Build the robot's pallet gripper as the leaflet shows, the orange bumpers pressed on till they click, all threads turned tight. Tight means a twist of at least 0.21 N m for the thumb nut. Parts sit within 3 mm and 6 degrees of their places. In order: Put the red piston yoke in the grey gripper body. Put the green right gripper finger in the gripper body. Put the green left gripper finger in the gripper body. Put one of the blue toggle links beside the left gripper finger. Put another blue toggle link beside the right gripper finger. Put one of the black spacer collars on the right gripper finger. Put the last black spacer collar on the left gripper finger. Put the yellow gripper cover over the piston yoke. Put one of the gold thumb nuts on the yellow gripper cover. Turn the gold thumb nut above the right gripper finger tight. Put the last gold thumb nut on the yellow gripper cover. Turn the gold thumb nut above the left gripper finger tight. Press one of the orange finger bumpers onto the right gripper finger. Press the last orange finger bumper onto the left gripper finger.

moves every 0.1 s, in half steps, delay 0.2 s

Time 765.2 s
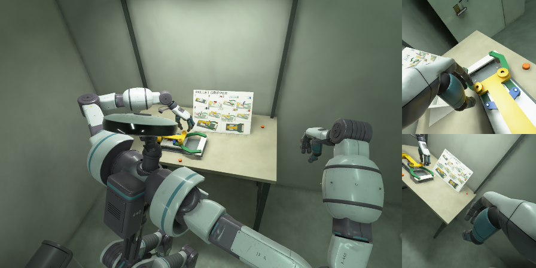C542 R600672403500600500500500600028t522533653i534582655m509582654e573673284 L456742537500600500403500526033t521469653i534415654m509415655e325673516

L492500483500476496500
L489500465499454490500
L486498455499440488500e434504454
L489496465501438490500e450500462
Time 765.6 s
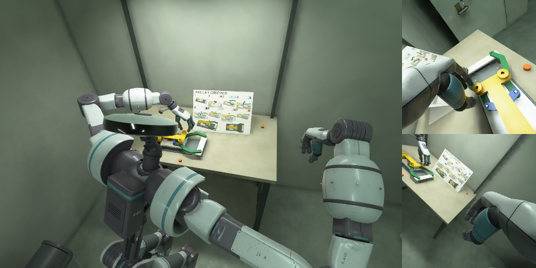C542 R600672403500600500500500600028t522533653i534582655m509582654e573673284 L455742536501600500402501520034t521469653i534415654m509415655e323673515

L494496482501438494500e472500476
L502500496502438498500
L502500500500452498500
L502500500502476498500
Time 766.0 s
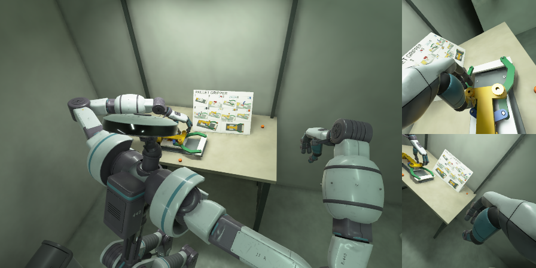C542 R599671402500600500500500600028t522533653i534582655m509582654e573673284 L453741529506600501403506478034t521469653i534415654m509415655e313674508

L500500500
hold
L500500500500500500500
hold
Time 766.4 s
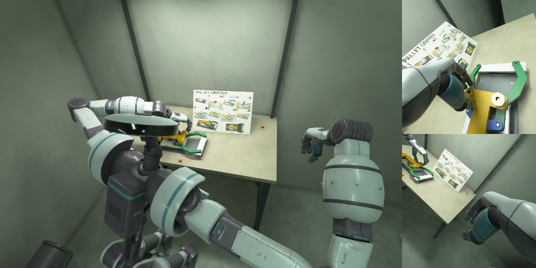C542 R600672403500600500500500600028t522533653i534582655m509582654e573673284 L454741529507600503410507458034t521469653i534415654m509415655e313674508

Lt500497500m500503500
Lt500494500i500503501m500506500
Lm500506500
Lt500495500i500504500m500506500
Lt500500499i500506500m500506500
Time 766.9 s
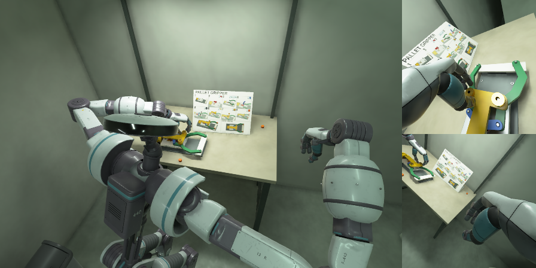C542 R600672403500600500500500600028t522533653i534582655m509582654e573673284 L454741529507600503410507458030t522467653i534416654m509417655e313674508

Lt500501500i500506500m500501500
Li500506500m500500499
Lt500499500i500502500m499503499
Lt501484496i499507497m499510496
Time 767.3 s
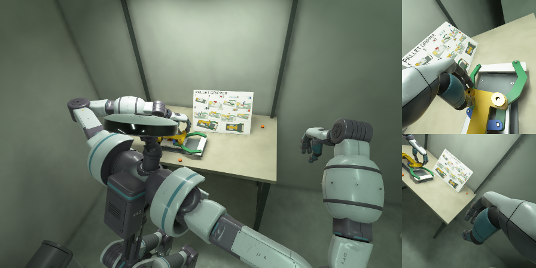C542 R600672403500600500500500600028t522533653i534582655m509582654e573673284 L454741529507600503410507458023t521466653i534422655m510421656e313674508

Lt502474492i498512496m499515495
Lt503472491i498514495m499515494
Lt502475492i498512496
hold
hold
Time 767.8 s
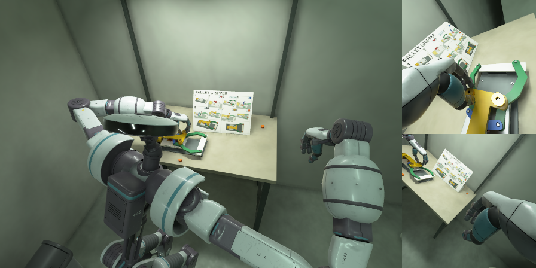C542 R600672403500600500500500600028t522533653i534582655m509582654e573673284 L454742529507600503410507458019t522463653i534424655m509423655e313674508

L500500500500516500500
L500500500500532500500
L500500502500542500500
L500500500500544500500
L500500500500544500500
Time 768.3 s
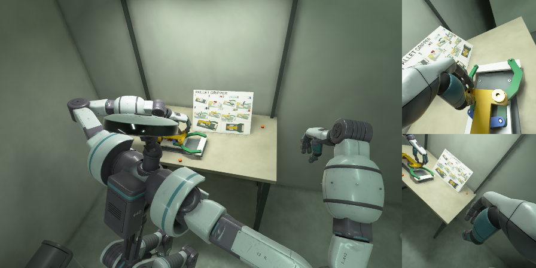C542 R600672403500600500500500600028t522533653i534582655m509582654e573673284 L454742529507600502405507471019t523463653i534424655m508424655e313674508

L500500500498542500500t499475492i497513496m500512495
L500500500498542500500t498472490i497514495m500513494
L500500500500544500500t498468488i497516494m500515493
L500500500500544500500t498465486i497518493m500516492
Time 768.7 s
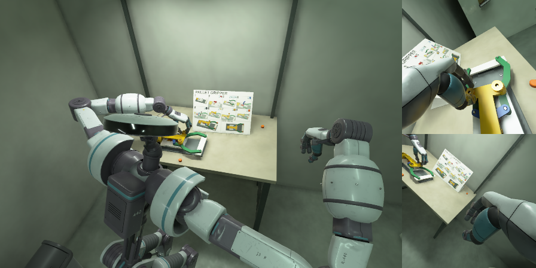C542 R600672403500600500500500600028t522533653i534582655m509582654e573673284 L454742530507600500400507500018t525463653i534424655m508425655e314674509

L500500498500544500500
L500500498500544500500t497466486
L500500498500544502500t496466486e536494525
L502500498498546502500
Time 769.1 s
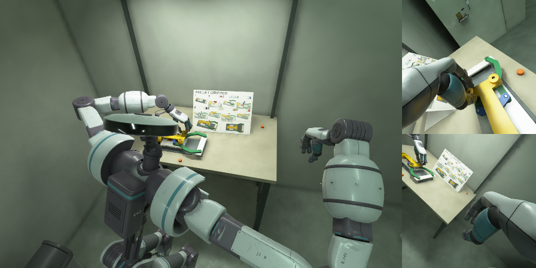C542 R600672403500600500500500600028t522533653i534582655m509582654e573673284 L454742530507600498405508529017t527462653i534424655m508425654e318675512

L500500496498544502500t493467487
L500500496500528500500
L500500500t491466486m499516493
L500500500500504500500
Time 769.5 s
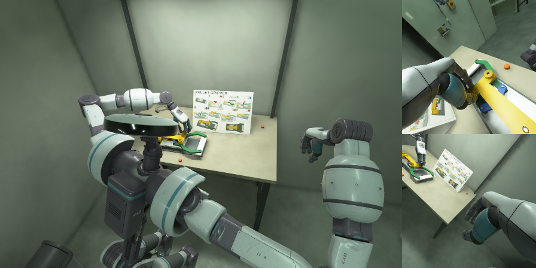C542 R600672403500600500500500600028t522533653i534582655m509582654e573673284 L454742529506600496417508555017t529462653i533425654m509425654e325675516

hold
Lt489467486
hold
Lt494483495i499508498m500508497
Lt501500500i500501500m500501500
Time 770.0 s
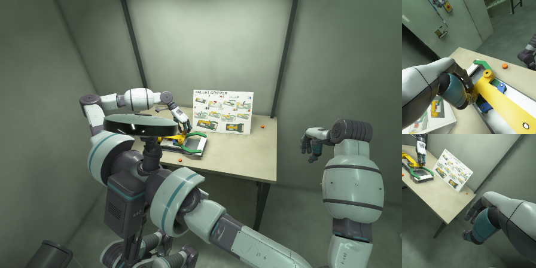C542 R600672403500600500500500600028t522533653i534582655m509582654e573673284 L454742529506600496418507557017t528462653i533425654m508424654e326675517

Lt500501500i500499500m500499500
hold
Lt499500500i500499500m500499500
Li500499500m500499500
Lt498504500i500495500m500495500
Lt494508500i500491500m501489500
Lt491508500
